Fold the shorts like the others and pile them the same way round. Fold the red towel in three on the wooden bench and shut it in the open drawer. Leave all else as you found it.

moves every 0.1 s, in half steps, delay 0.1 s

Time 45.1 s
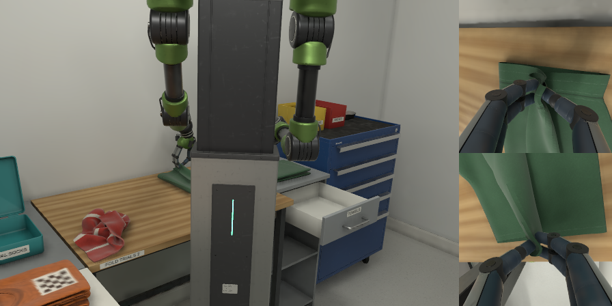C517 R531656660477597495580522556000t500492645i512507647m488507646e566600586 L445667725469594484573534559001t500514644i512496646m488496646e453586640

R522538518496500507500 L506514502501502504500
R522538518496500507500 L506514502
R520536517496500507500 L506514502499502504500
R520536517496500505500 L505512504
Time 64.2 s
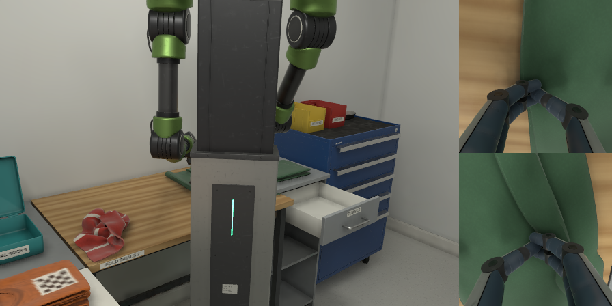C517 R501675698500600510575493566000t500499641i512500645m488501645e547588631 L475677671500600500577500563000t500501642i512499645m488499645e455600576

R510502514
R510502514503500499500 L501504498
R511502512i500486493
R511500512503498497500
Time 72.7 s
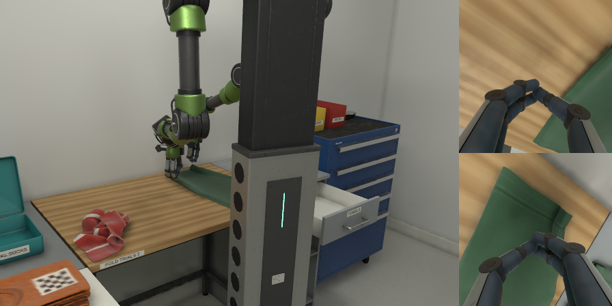C517 R462656718498596526529475592000t500494643i512503646m488504646e521552668 L450656654500600500540500592000t500504643i512497646m488497646e475578561

hold
Rt500501500i500499499
hold
Lt500502500
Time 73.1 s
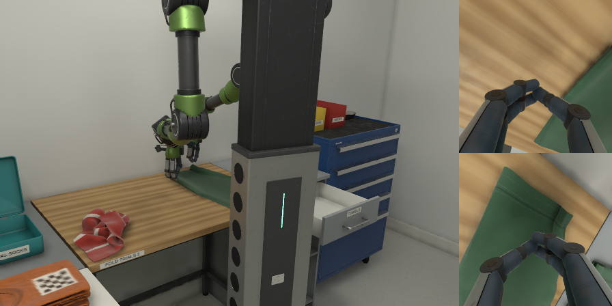C517 R462656718498596527529475592000t500495644i512503647m488504646e521551668 L450656654500600500540500592000t500504643i512497646m488497646e475578561

hold
hold
hold
hold
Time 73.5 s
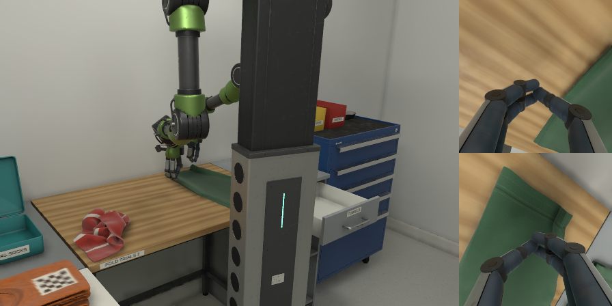C517 R462656718498596527529475592000t500495644i512503646m488504646e521551668 L450656654500600500540500592000t500505643i512497646m488497646e475578561

R511498497500496500500 L507498501501508501500
R521498496499492499500t500495501i500505501m500505501 L510498504501516501500t500506502i500493502m500493502
R530498496499488499500t500480503i500515502m500519502 L515500507500522503500t500524504i500481503m500482503
R533498496499486499500t500468503i500536501m500532501 L517500509500526503500t500532503i500462502m500462502
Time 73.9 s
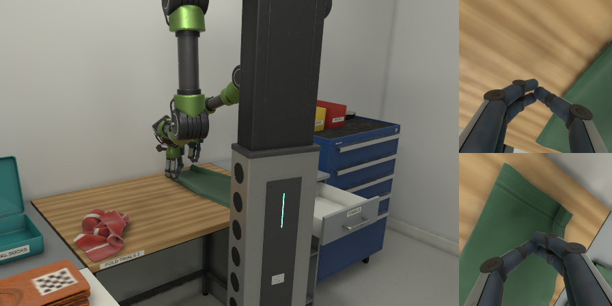C517 R465656717498597526526475593003t500489645i512508647m488509647e524554667 L451656655499600501546500589006t500513645i512490647m488490647e475579561

R535500493499486499500t500467501m500534500 L517500509501528504500t500531500i500468500m500468500
R535500493499486499500t500476499m500525499 L517500509503530503500t500523499i500477499m500478499
R538500493497486497500i500515498m500514498 L518500510503532503500t500512499i500487498m500487498
R538500493497484497500 L520500509501534501500i500493499
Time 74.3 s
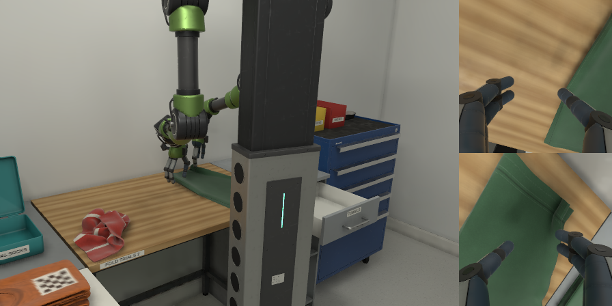C517 R470657717497597525518476595069t500455646i512540648m488543647e529559664 L453657657498600502560500580071t500546646i512457648m488458648e474579563

R538500493497482497500 L520500509500534503500i500497499m500496499
R540502492497482497500i500502500 L520500511501534504500
R541502493497482497500m500501500 L520500511501536504500
R542504492497482497500 L523502511501538504500
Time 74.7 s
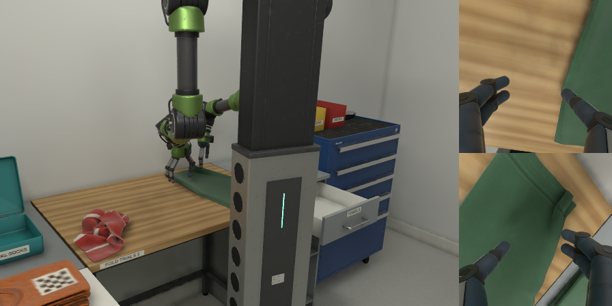C517 R475657716496597523509477597075t500454646i512546647m488545646e532561663 L456657658496600503573501569075t500547646i512454647m488454647e473579565

R542504492497482497500 L523502511501538504500
R544504490499480496500 L523502511503540503500
R542504492499480496500 L523502511503540503500
R541504490497480497500 L523502511501542504500
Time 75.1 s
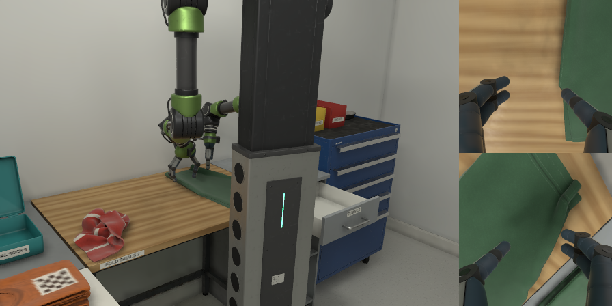C517 R483658715495598521497479598075t500454646i512546647m488545646e537565660 L460657661495600505587502549075t500547646i512454647m488454647e471579569

R543506489497480497500 L523502511501542504500
R541506490497480497500 L523504511501542504500
R543506489497478497500 L523504511500542503500
R543506489496478496500 L523504511500542503500
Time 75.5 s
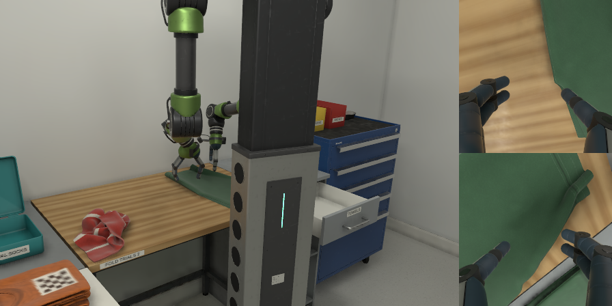C517 R490659713494598519485481597075t500454646i512546647m488545646e540567658 L463658663493600507596505527075t500547646i512454647m488454647e470579573

R541506488496480496500 L523504514499544501500
R540508489496480496500 L523506514497544500500
R540506489494480494500 L521506513496542499500
R538508490493480496500 L521508513496542499500
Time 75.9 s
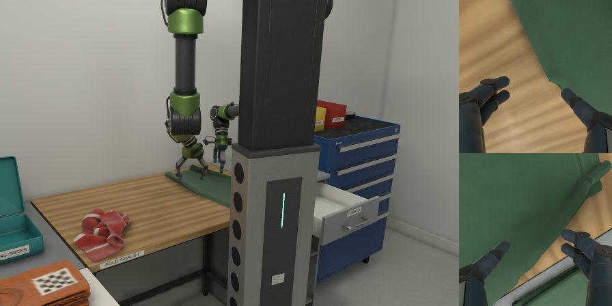C517 R496660712494599515473484595075t500454646i512546647m488545646e543569656 L467659665495600507600505503075t500547646i512454647m488454647e469579579

R538508488493480496500 L521508513496542499500
R537510486493482496500 L521510513496542499500
R535510488494482494500 L521510513496542499500
R535510488494482494500 L520510511496540499500
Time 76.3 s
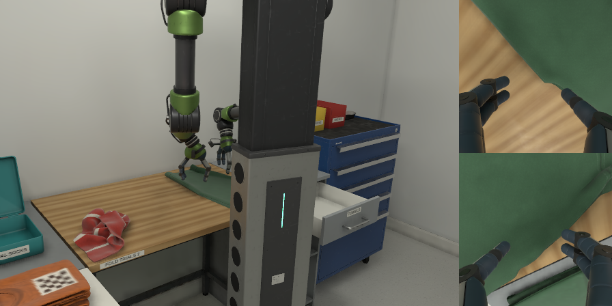C517 R501662710495599511464487593075t500454646i512546647m488545646e544569656 L470661667497600506598505482075t500547646i512454647m488454647e468579584

R534510489496482496500 L518512510494540500500
R533510488494482497500 L520512511494538500500
R531510489494482497500 L520514511497538500500
R530512488493482496500 L518514510497536500500
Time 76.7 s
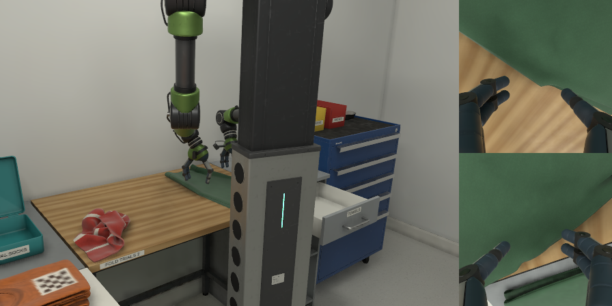C517 R507664709496600507453492588075t500454646i512546647m488545646e546570655 L473663670498600504591503458075t500547646i512454647m488454647e468577594

R528512489494484497500 L518514510497536500500
R526510489496484496500 L517512509496534499500
R526510489496486496500 L515512510496534499500
R526510489496486496500 L514512509496532499500
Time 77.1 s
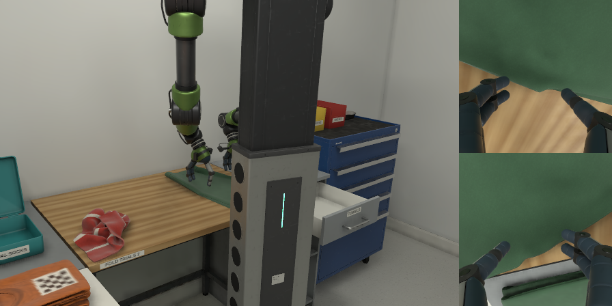C517 R512666707498600504445495584075t500454646i512546647m488545646e546570655 L476666672499600503581502441075t500547646i512454647m488454647e468575601

R524510490494486497500 L515512507497530500500
R521510490494486497500 L514512509497528500500
R520510489497486497500 L513512507497528500500
R518508490497488497500 L511510506497526500500
